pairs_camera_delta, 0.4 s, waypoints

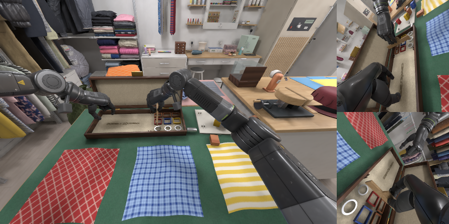R -61 -14 578, -2 48 88, -100 3 -4, 1, tips 15 37 124, 24 52 126, 7 52 125, -10 42 56, -22 42 51. L -286 14 513, -11 66 74, -79 39 -47, 26, tips 15 -19 124, 15 -75 125, 6 -43 74, -10 -40 66, -21 -39 59. Base. Head -3 30. Camera 1270, 1 -77 -64

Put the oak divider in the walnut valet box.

R: position x=-36 y=+13 z=+8 rotation rx=+0.2 ry=-0.1 rz=+0.2 grip=-1 thumb thumb_x=+2 thumb_y=+21 thumb_z=-8 index index_x=-3 index_y=-11 index_z=-5 middle middle_x=-1 middle_y=-10 middle_z=-5 ring ring_x=+0 ring_y=+0 ring_z=+0 little little_x=+1 little_y=-1 little_z=+0 | L: position x=+0 y=+0 z=+0 grip=-1 thumb thumb_x=+0 thumb_y=+0 thumb_z=+0 index index_x=+0 index_y=+0 index_z=+0 middle middle_x=+0 middle_y=+0 middle_z=+0 ring ring_x=+0 ring_y=-1 ring_z=+0 little little_x=+0 little_y=+0 little_z=+0 | base forward=+0 left=+1 turn_left=+0.0
